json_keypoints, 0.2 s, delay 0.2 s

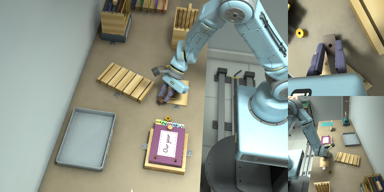R 491 44 834, 37 50 -78, 74 -67 -8, 23. Camera 474 866 1859, 7 -62 -78, -99 -14 3
{"arm": {"points": [446.7, -17.0, 927.6, 475.4, 57.9, 835.8, 506.9, 29.2, 832.2]}}

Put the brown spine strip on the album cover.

{"arm": {"points": [441.1, 25.2, 962.5, 483.8, 81.8, 865.2, 497.1, 66.9, 864.4]}}
